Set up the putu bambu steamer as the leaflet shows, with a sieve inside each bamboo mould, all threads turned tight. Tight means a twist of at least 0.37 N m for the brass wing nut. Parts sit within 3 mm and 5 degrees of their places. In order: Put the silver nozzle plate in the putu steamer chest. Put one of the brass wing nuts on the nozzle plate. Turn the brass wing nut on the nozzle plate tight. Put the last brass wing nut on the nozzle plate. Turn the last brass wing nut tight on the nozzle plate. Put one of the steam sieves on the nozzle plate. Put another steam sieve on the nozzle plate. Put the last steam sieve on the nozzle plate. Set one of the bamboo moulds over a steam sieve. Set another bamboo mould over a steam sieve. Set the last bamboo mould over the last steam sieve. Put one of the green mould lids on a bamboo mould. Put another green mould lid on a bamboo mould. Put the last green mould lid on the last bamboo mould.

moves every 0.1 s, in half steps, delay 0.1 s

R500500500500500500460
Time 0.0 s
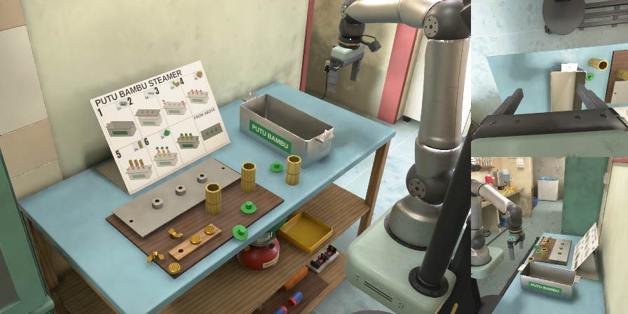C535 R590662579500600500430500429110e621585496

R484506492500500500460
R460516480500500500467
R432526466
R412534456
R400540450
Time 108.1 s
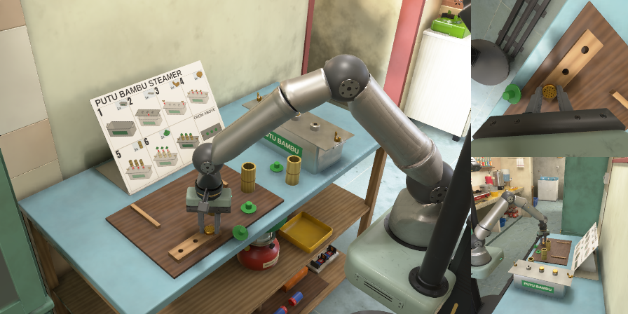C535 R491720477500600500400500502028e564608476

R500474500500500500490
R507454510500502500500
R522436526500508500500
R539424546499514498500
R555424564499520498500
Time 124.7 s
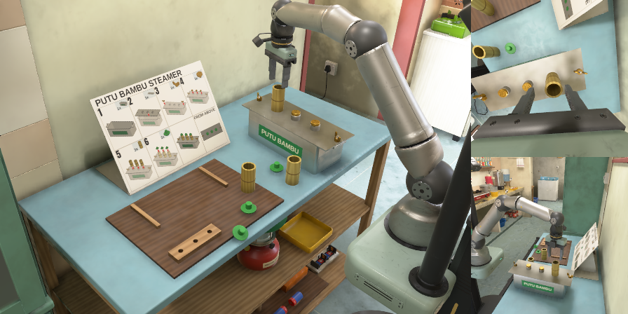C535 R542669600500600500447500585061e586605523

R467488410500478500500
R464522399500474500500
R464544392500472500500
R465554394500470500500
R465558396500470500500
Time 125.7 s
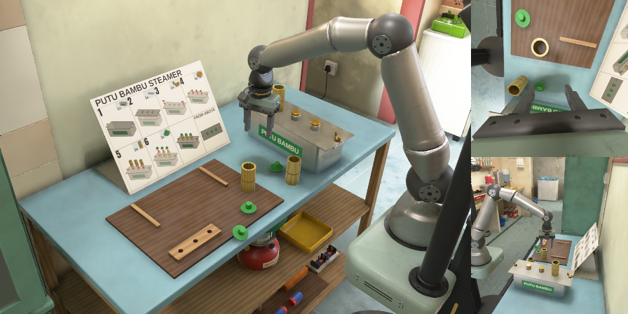C535 R524689545500600500412500547061e591593497

R471550414498482501500
R479538438498488501500
R487522462
R494510482500498500500
R498502494
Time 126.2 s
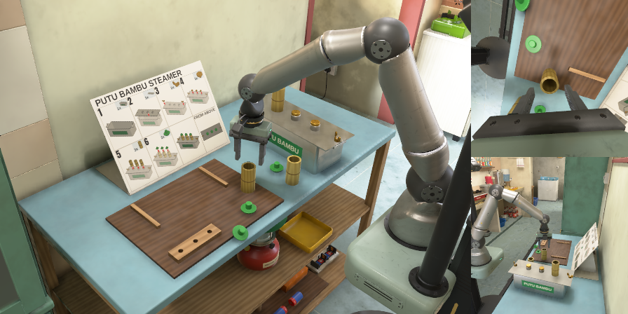C535 R518699527500600500407500536061e587593493

hold
hold
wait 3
R500512500
R498524501
R498532501
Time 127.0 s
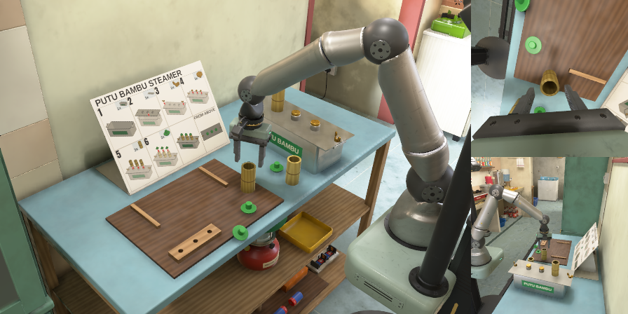C535 R518700527500600500407500536061e587594493

R500534500
R500530500
R500524500
R500518500
R500512500
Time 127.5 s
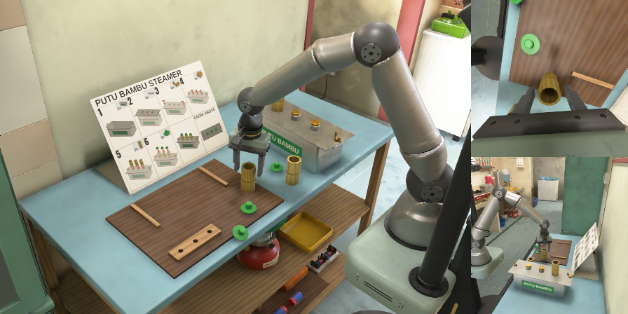C535 R518708527500600500407500536061e583596494

R500506500
hold
hold
R500500500500500500460
R500500500500500500460
R500500500500500500460
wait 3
R500500500500500500460
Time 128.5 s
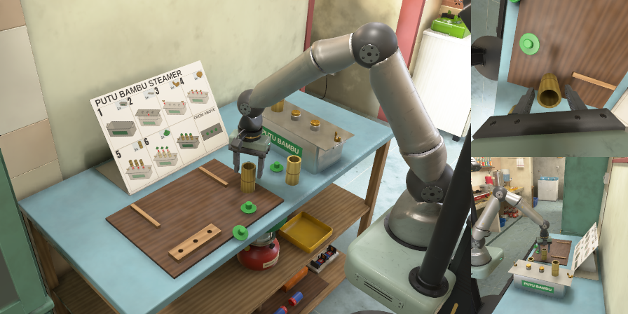C535 R518710527500600500407500536061e582597494

R500500500500500500490
R501498502500500500490
R501486502500500500490
R505468506
R518452527500506500500
R534442552500512500500
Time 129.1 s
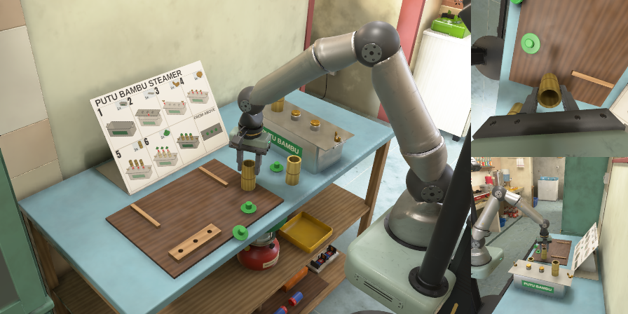C535 R518707528500600500407500536042e584595494

R547438572500518500500
R556438585500522500500
R560438590500524500500
R558436591500526500500
R560438590499526498500
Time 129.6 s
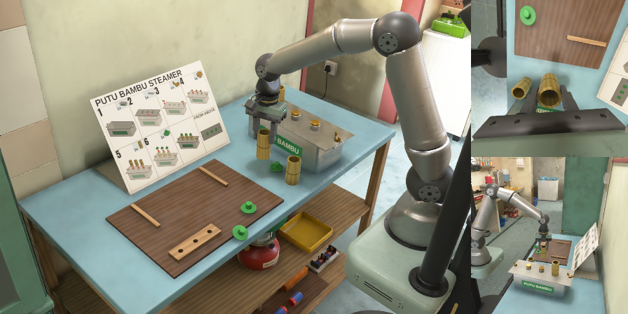C535 R531690548499600500414499551042e594591497

R560438590499526498500
R560444593502526499500
R561452594502524499500
R562470593500522500500
R560488590500518500500
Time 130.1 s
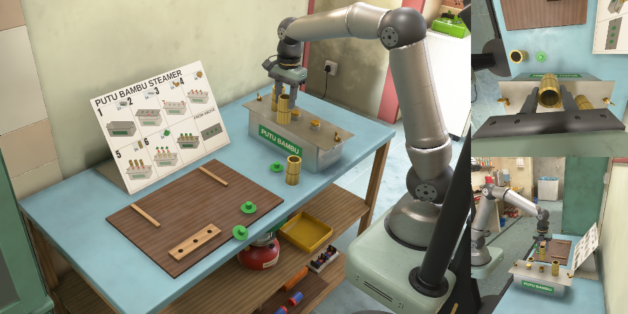C535 R547674573500600500429500571042e599591503

R544506569500512500500
R527514542502506499500
R513510520
hold
hold
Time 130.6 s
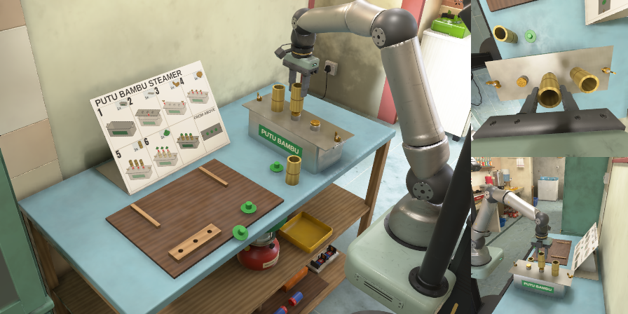C535 R558674589500600500437500577042e597594510

R500500500
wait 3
R500502500
R500506500
R500510500
R500510500
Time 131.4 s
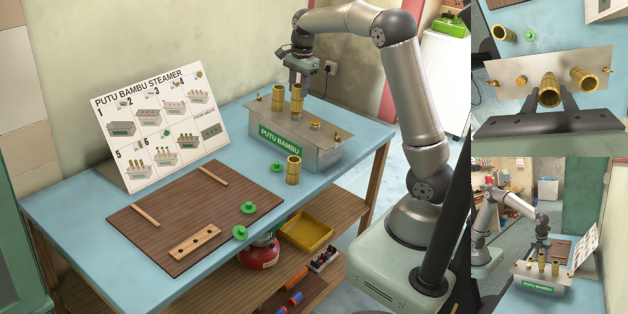C535 R558675589500600500437500577042e597594511

R500510500
R500510500
R500510500
R500510500
R500510500
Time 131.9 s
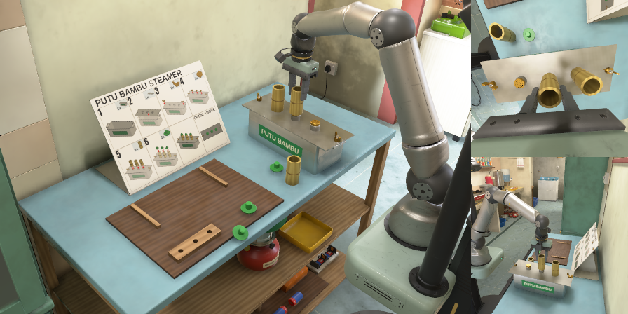C535 R558677589500600500437500577042e596594511

R500510500
R500510500
R500510500
R500510500
R500510500
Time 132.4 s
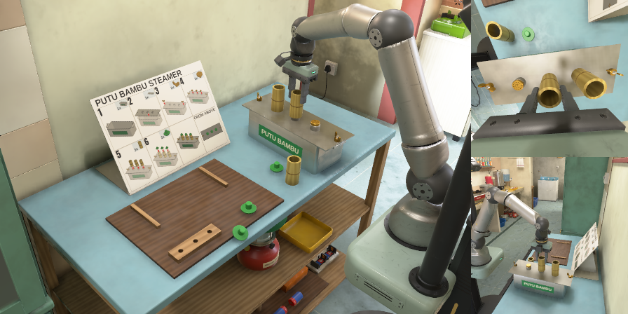C535 R558681589500600500437500577042e596595512

R500510500
R500510500
R500510500
R500510500
R500506500
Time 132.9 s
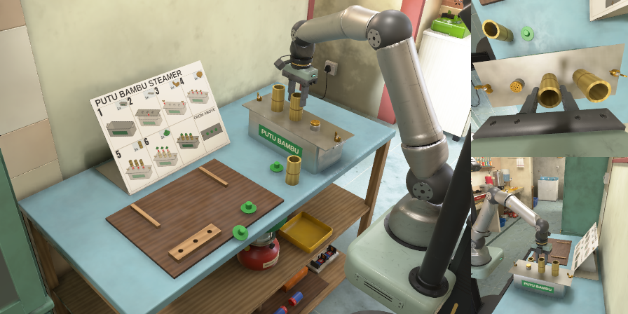C535 R558683589500600500437500577042e595595512

hold
hold
R500500500
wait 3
R500500500500500500519
hold
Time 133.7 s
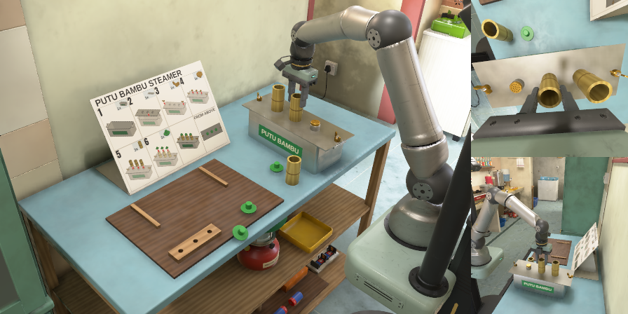C535 R558684589500600500437500577042e595595512

hold
hold
R500492500
R500472500
R500452493
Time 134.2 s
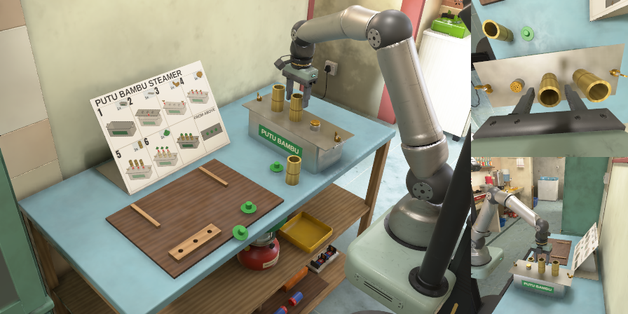C535 R558683589500600500437500577061e595595512

R498436477
R495434454
R494454425
R490478403500496500500
R488500394500484500500
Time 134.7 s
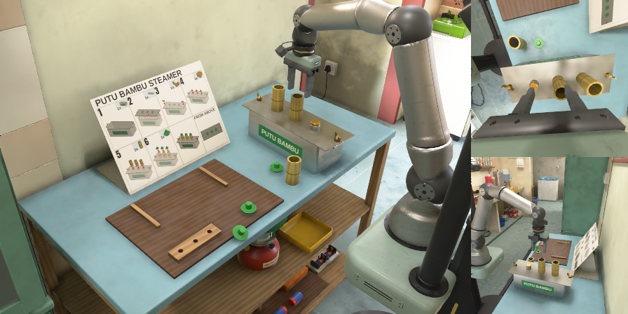C535 R557668576500600500436500577061e602590503

R489520396497474500500
R489548406497466500500
R490570417500462500500
R492586433500462500500
R495592446500464500500
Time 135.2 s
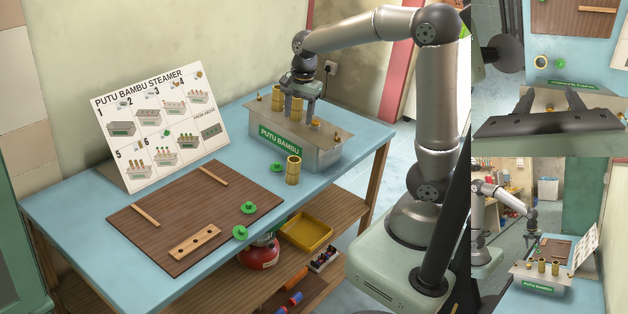C535 R554678552500600500419500559061e612585492

R495592456500468500500
R498578464498476501500
R498556474498486501500
R498534484
R500516493
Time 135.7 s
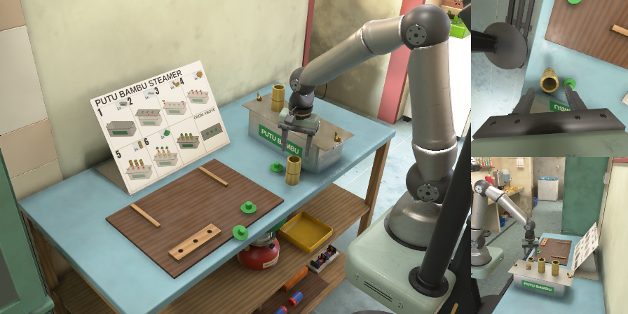C535 R553700541500600500407500536061e607586493

R500504500500500500500
hold
hold
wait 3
R497510500
R497522500
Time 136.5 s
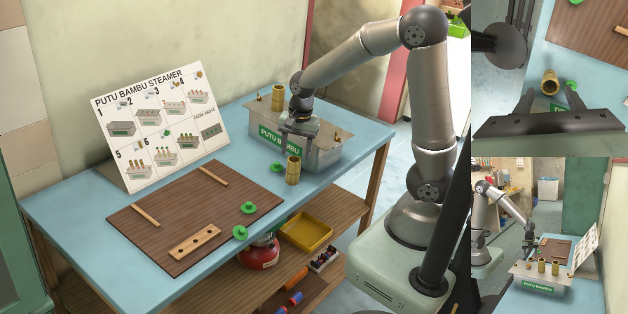C535 R553702540499600500407499536061e606587493

R498532501
R500536500
R500530500
R500522500
R500518500
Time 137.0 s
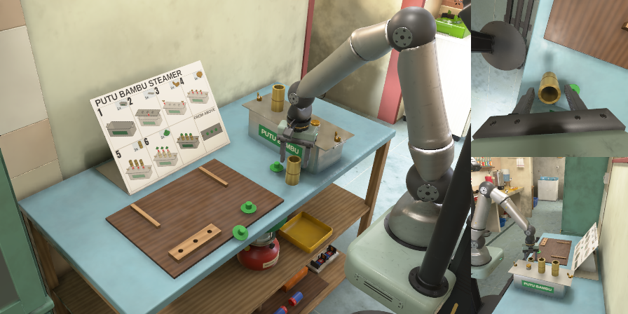C535 R553710540500600500407500536061e601588496

R499514498
hold
R500502500
hold
hold
R500500500500500500460
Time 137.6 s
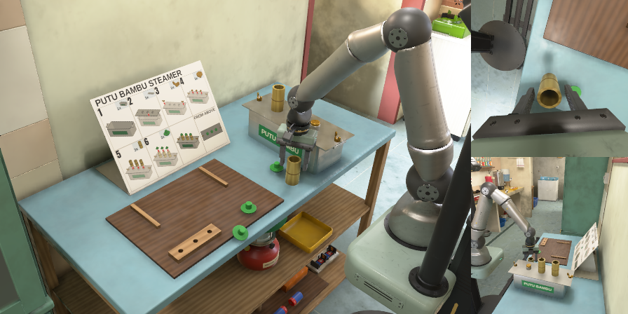C535 R553712540500600500407500536061e599589497

R500500500500500500460
R500500500500500500460
R500500500500500500490
R500498500500500500490
R500486500500500500490
R501468502
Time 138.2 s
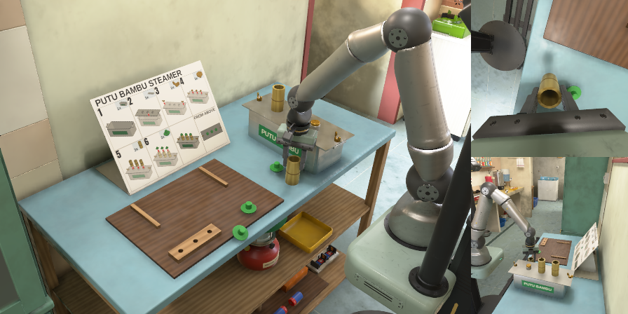C535 R553712540500600500407500536041e599589497

R506440508500504500500
R509416518500510500500
R515398526499516498500
R518390531499520498500
R523390538500522500500
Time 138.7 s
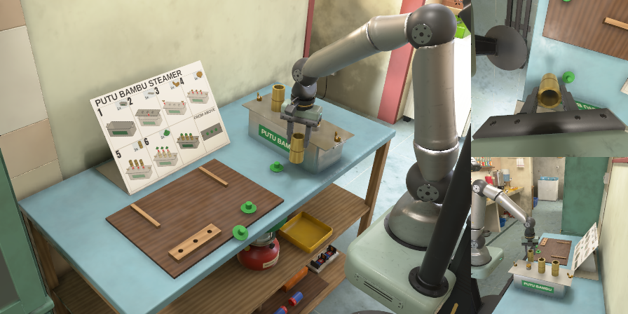C535 R555691545500600500410500544041e610586492

R528398547500522500500
R534428559500520500500
R540462570499518498500
R547492582499516498500
R548512584502514499500
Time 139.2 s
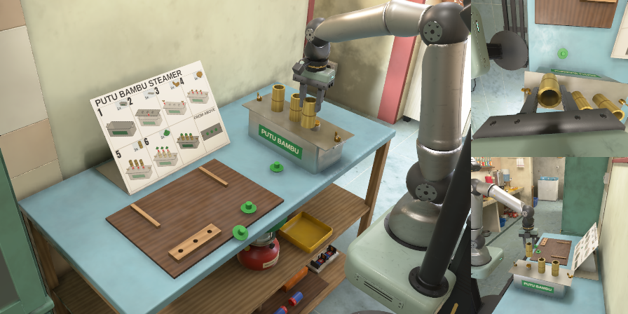C535 R564671560500600499420500560041e616584491

R539518566502510499500
R524514542500506500500
R513508520
R506502508
R501500502503500500500
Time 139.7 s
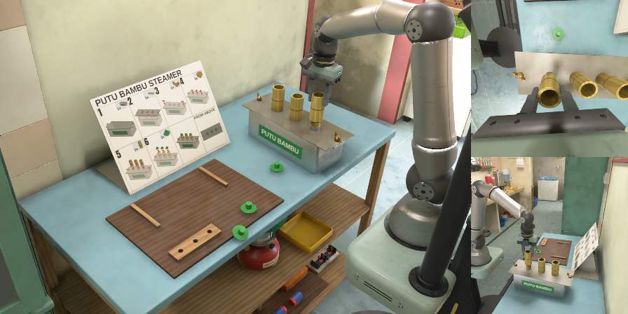C535 R572674573500600499424501566041e611586498

hold
R499500498500500500500
hold
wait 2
R500502500
R500506497
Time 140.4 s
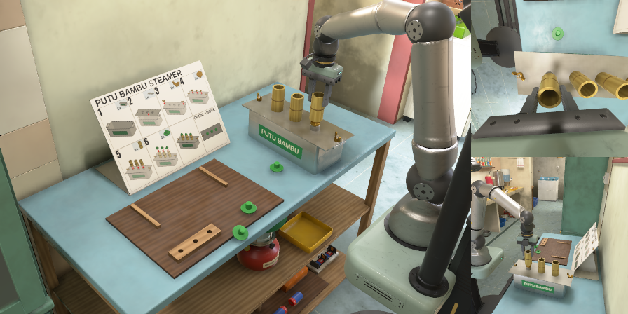C535 R572674573500600500424500566041e612586498

R500508497
R500510497
R499510498
R500510500
R500510500
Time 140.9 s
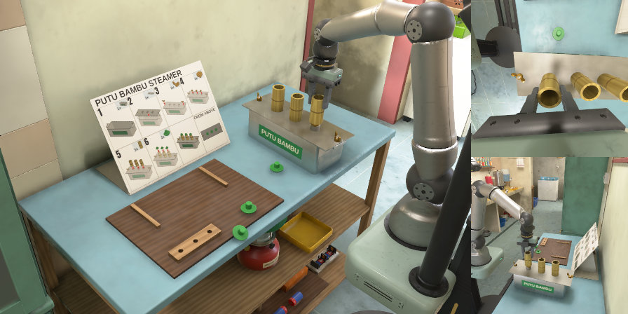C535 R572676573500600500424500566041e611586498

R500510500
R500510500
R500510500
R500510500
R500510500
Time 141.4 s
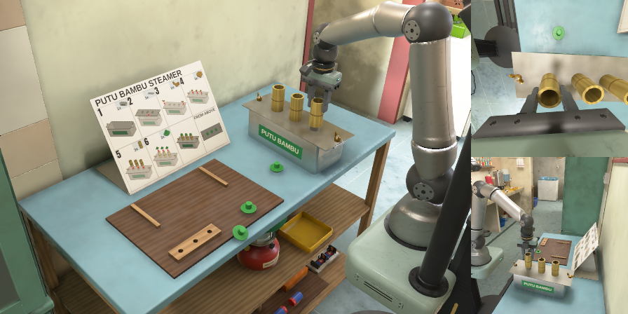C535 R572679573500600500424500566041e610587499

R499512498
R499510498
R499510498
R499510498
R499510498
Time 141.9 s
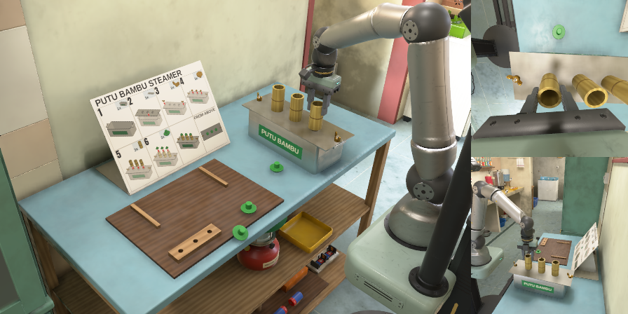C535 R572682573500600500424500566041e610587499

R500510500
R500508500
R500500500500500500500
hold
hold
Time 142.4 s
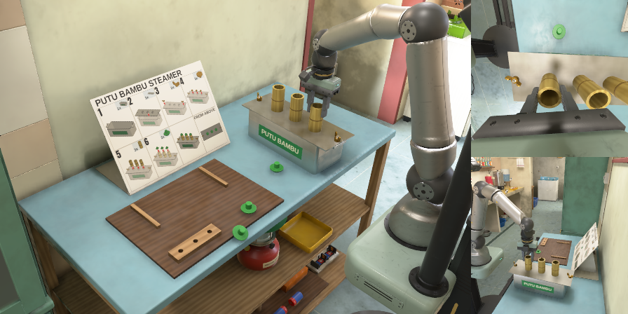C535 R572684573500600500424500566041e609587500

hold
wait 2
R500500500500500500516
R500500497
hold
R500500500
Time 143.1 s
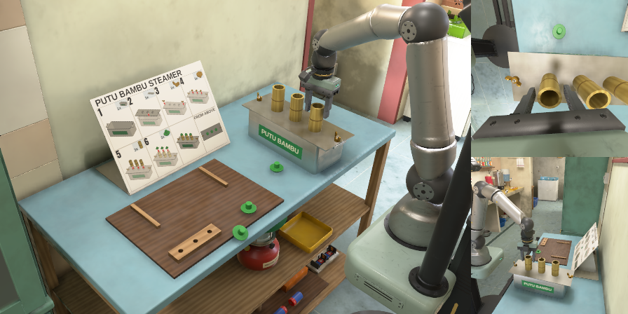C535 R572684573500600500424500565057e609587499

hold
R500484500
R500460500
R488446494
R474442485
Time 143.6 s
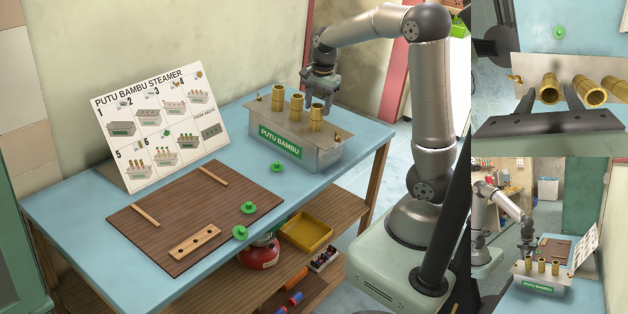C535 R572680573500600500424500565057e611586498

R451458472
R427482460
R418514454
R425542456
R439572466498500501500
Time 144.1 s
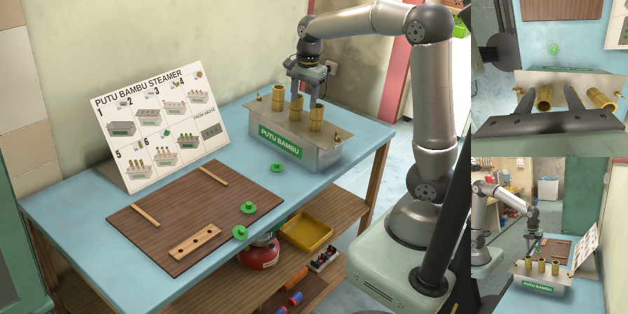C535 R557672564500600501424500565057e609586495

R454592475
R468604481
R475608484
R478602487
R480594490
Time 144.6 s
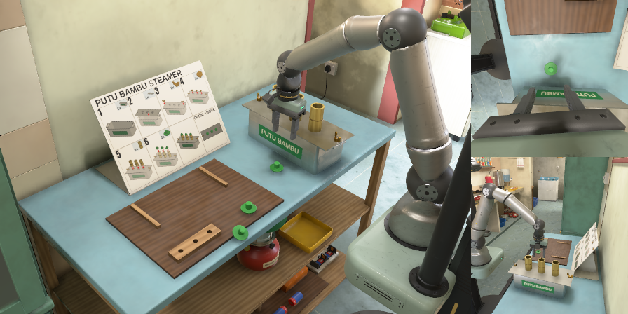C535 R545697557500600500424500566057e596591500

R484574492
R490550493
R495526496
R497510500
hold
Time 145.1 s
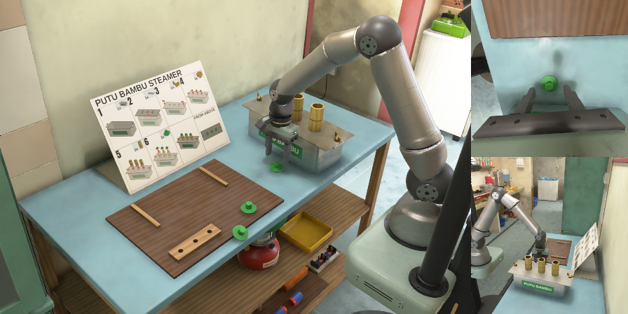C535 R541715555500600500424500566057e587596505

hold
hold
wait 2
R503512500500500500479
R503524500
R503530500
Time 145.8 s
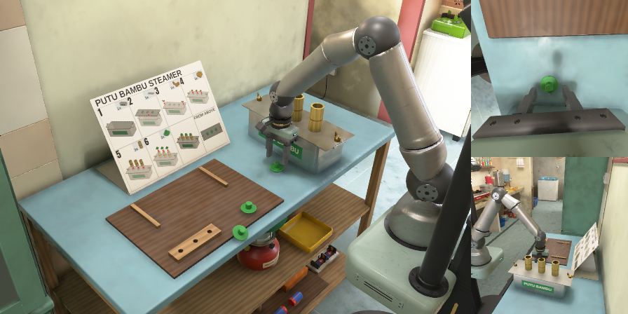C535 R541717555500600500424500566038e586597505

R502526499
R500520500
R500516500
R500510500
hold
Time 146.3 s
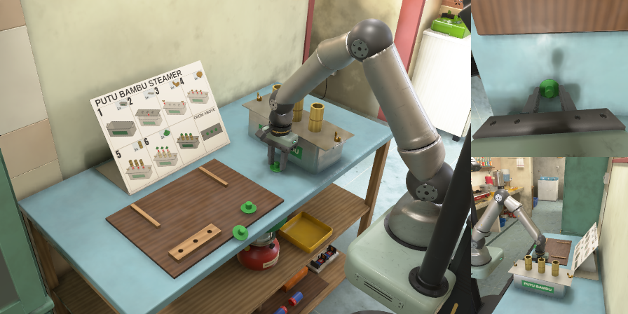C535 R542723555500600500424500565036e583599508

hold
R500498500500500500464
hold
R500500500
hold
R500498500
R500486500
